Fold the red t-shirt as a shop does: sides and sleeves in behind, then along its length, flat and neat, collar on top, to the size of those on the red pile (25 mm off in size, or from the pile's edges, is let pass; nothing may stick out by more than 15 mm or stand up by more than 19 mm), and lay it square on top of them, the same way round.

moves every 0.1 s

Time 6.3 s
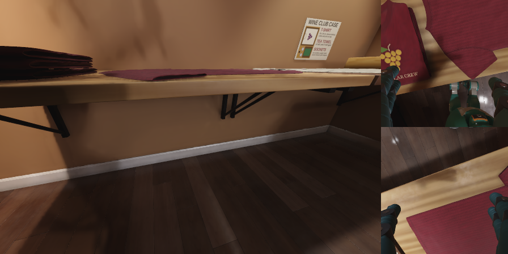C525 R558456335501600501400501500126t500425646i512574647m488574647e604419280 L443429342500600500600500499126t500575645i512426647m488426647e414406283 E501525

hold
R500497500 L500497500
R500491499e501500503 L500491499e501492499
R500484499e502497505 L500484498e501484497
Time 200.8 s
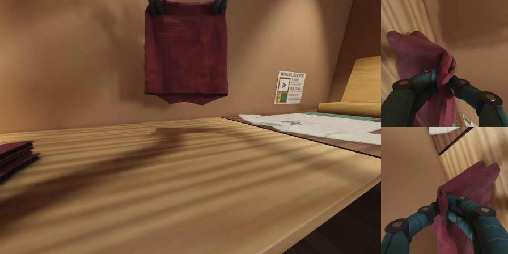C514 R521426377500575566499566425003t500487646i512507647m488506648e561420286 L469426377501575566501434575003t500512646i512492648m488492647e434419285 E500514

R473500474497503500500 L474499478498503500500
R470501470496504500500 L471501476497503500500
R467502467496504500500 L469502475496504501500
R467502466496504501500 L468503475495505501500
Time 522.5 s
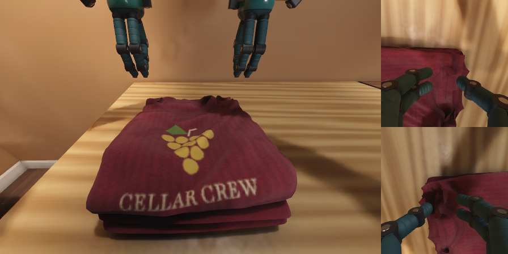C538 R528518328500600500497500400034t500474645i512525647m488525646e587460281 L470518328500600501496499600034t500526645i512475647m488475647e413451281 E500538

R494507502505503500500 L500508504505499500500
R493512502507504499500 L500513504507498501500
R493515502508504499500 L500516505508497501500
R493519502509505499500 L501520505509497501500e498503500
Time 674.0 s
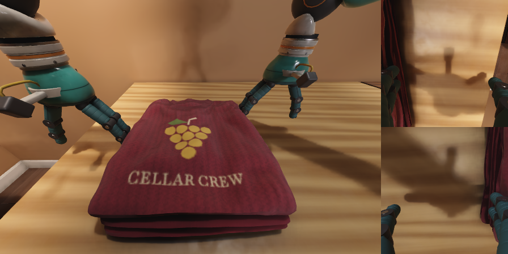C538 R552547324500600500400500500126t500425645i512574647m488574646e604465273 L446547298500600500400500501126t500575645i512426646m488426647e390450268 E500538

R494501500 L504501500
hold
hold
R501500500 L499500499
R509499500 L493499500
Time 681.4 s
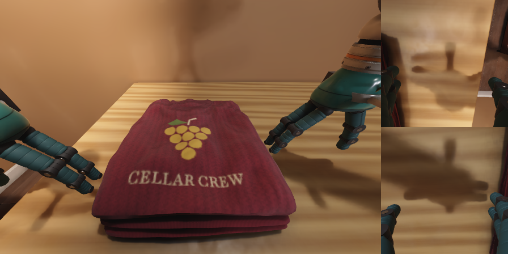C538 R561547295500600500400500500126t500425645i512574647m488574646e620460259 L440547275500600500400500501126t500575645i512426646m488426647e372478247 E500538

R500501527 L500500519
R500501527e490501511 L500501519
R500500527e489500512 L501501519
R500500527 L501501519
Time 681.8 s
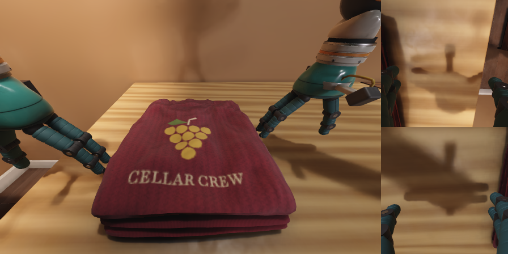C538 R561547307500600500400500500126t500425645i512574647m488574646e615461264 L440547283500600500400500501126t500575645i512426646m488426647e374479251 E500538

R499501525 L501501518
R495500516 L504500511
R492500505 L506500503
R490500500 L507500500
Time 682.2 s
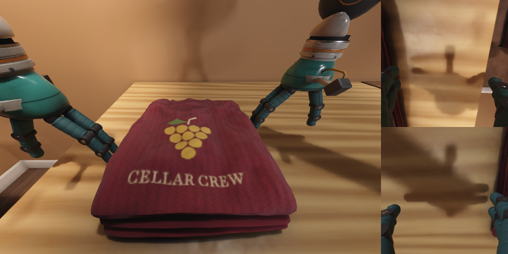C538 R559547315500600500400500500126t500425645i512574647m488574646e611462268 L442547288500600500400500501126t500575645i512426646m488426647e377480254 E500538

R489501500 L507500499
R489501500 L507501500
R490500500 L508501500
R490500500 L508500500e505499505
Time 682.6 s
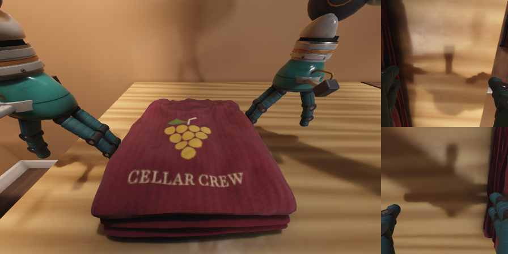C538 R554548314500600500400500500126t500425645i512574647m488574646e609463270 L445548288500600500400500501126t500575645i512426646m488426647e379482256 E500538

R491500500 L507500500
R495500500 L504500500
hold
hold
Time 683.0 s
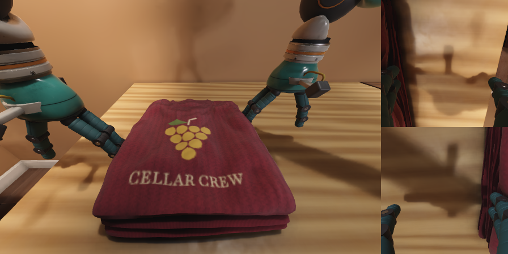C538 R552548314500600500400500500126t500425645i512574647m488574646e607464271 L447548288500600500400500501126t500575645i512426646m488426647e380482257 E500538

R501499501 L499499500
R509499500 L493499500
R517499500 L487499500
R522499499 L484499500
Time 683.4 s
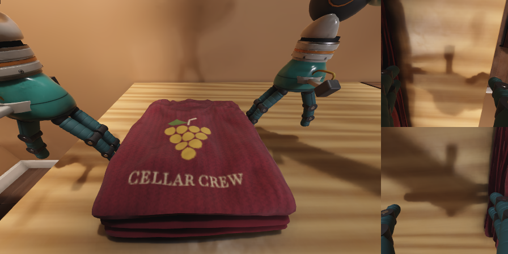C538 R557548315500600500400500500126t500425645i512574647m488574646e609463269 L443548288500600500400500501126t500575645i512426646m488426647e378481255 E500538

R521499499 L485499500
R513500500 L491499500
L497500500
hold
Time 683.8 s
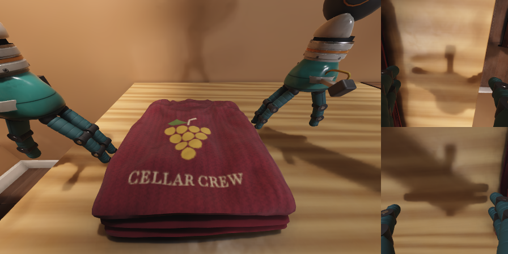C538 R561548315500600500400500500126t500425645i512574647m488574646e612463266 L440548288500600500400500501126t500575645i512426646m488426647e375479252 E500538

hold
R500490498500499500500 L500491500
R500480495500498500500 L501481500500501500500
R499472492500497500500 L502472500500503500500
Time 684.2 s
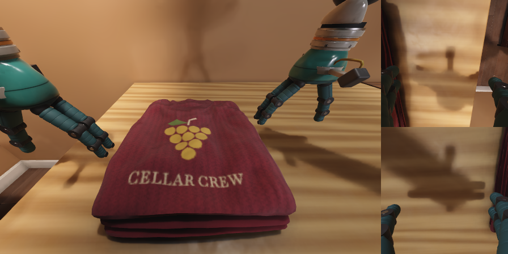C538 R561542313500600500400500498126t500425645i512574647m488574646e613460265 L440542288500600500400500502126t500575645i512426646m488426647e375477252 E500538

R498469490500496500500 L503468498500505500500
R496464486500495500500 L504464498500506500500
R494462482499494501500 L506462497500506500500
R490464478499493501500e505479491 L511464496500507500500
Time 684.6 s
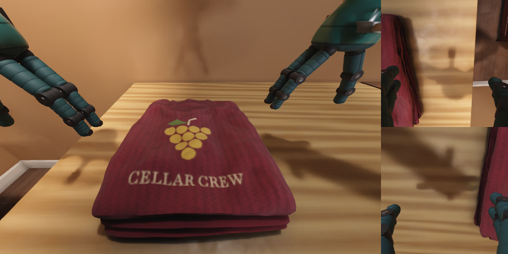C538 R559526306500600500400500490126t500425645i512574647m488574646e617453261 L443526287500600501401500511126t500575645i512426646m488426647e375470254 E500538

R486467476500492500500 L515468496500508500500
R481471474500492500500 L519471495499508500500
R476474474499493500500 L521474494499508500500
R473478473499493500500 L523477493500507500500
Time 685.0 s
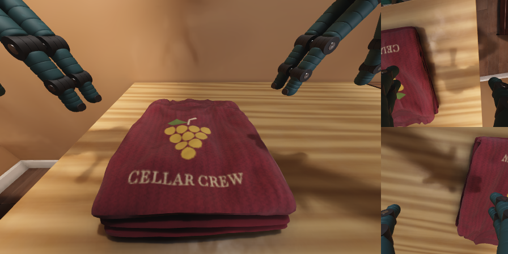C538 R550514295500600500402500479126t500425645i512574647m488574646e617445260 L451514285500600500403500523126t500575645i512426646m488426647e380465260 E500538

R471481473499492500500 L524481493500507500500e518490519
R473484474500493500500 L524485493500507500500e519492518
R475488477500494500500 L522488494500506500500
R479490481500495500500 L519490495500505500500
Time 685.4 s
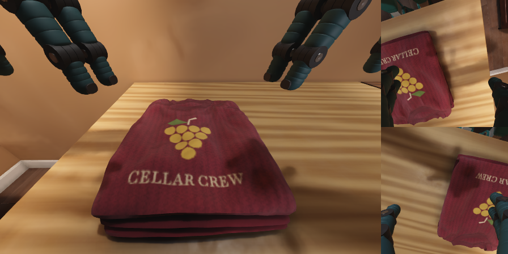C538 R539507284500600501405501469126t500425645i512574647m488574646e612441263 L461507282500600500405500532126t500575645i512426646m488426647e388462268 E500538

R483494485499496500500 L514495496499504500500
R491497492 L508497498
R497499497
hold
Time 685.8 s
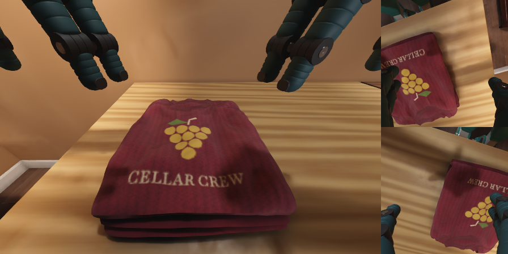C538 R536506281501600500406501466126t500425645i512574647m488574646e609440265 L464506281500600500406500535126t500575645i512426646m488426647e392461270 E500538

hold
B499500500
B490500500
B475500500
L500499496501500500500 B462500499
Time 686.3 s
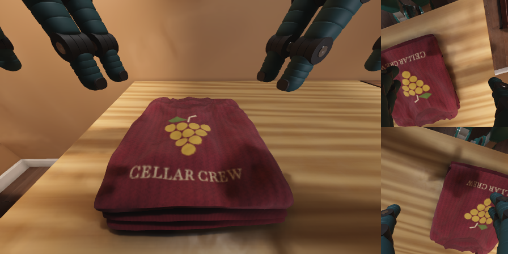C538 R536506281500600499406500466126t500425645i512574647m488574646e609440264 L464506281500600499406500535126t500575645i512426646m488426647e391461269 E500538

R500498494 B458500499
B463500499
B478500500
hold
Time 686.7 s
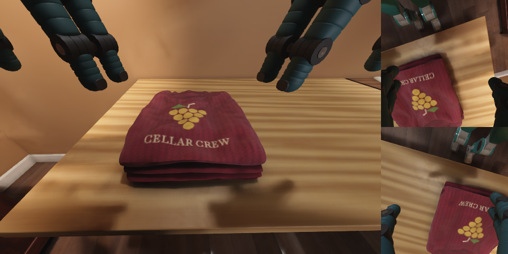C538 R536506281500600501406501466126t500425645i512574647m488574646e609441267 L464506281500600501406500535126t500575645i512426646m488426647e391462272 E500538

hold
hold
hold
hold
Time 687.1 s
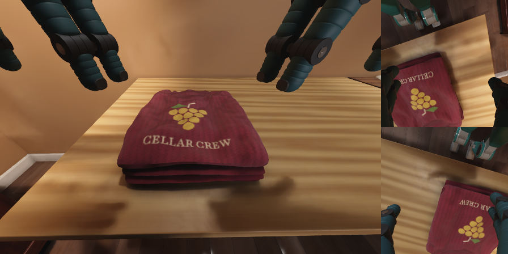C538 R536506281500600500406500466126t500425645i512574647m488574646e609440265 L464506281500600500406500535126t500575645i512426646m488426647e391461270 E500538

hold
hold
hold
hold
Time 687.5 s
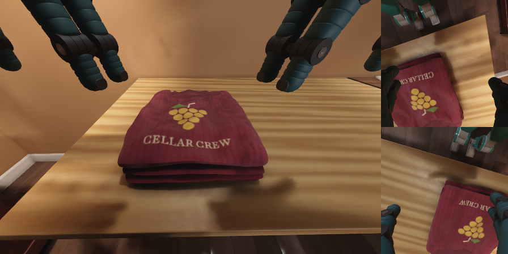C538 R536506281500600500406500466126t500425645i512574647m488574646e609440265 L464506281500600500406500535126t500575645i512426646m488426647e391462270 E500538

hold
R499502501t500509500i500491500m500491500 L501502501t500491500i500509500m500509500
R499504503t500513500i500488500m500487500 L502504502t500488500i500513500m500512500
R499505504t500512500m500488500 L503505503t500488500i500512500
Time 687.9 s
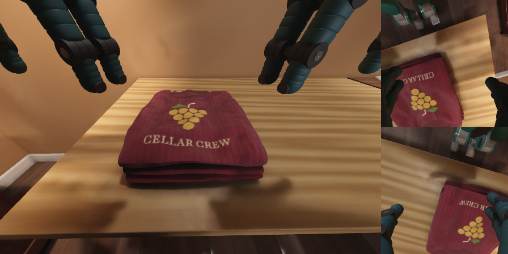C538 R536507281500600500406500466117t500432646i512567647m488566647e608441266 L464507281500600500406500535117t500568646i512434647m488434647e392462271 E500538

R498504504500501500500t500509500i500490499m500489500 L503504503500499500500t500491500i500511500m500510499
R498505504t500506500i500490499m500488500 L503505502t500493500i500512500m500510499
R498506504t500506500i500489500m500488500 L504506502t500494500i500512500m500511500
R498506504t500506500i500488500m500489500 L504506503t500494500i500512500m500512500
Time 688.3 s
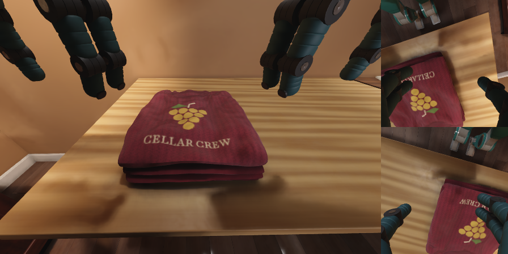C538 R535509283500600500406500467094t500442646i512554646m488552647e607442267 L466509282500600500406500534094t500558646i512448647m488446647e393464272 E500538

R497506505500501500500t500507500i500487500m500488500 L504506504500499500500t500494500i500512500m500512500
R497507506t500507500i500488500m500488500 L504506504t500493500i500512500m500512500
R497507506t500508500i500488500m500488500 L505507504t500492500i500512500m500512500
R497507506t500508500i500488500m500488500 L505507504500499500500t500491500i500512500m500512500
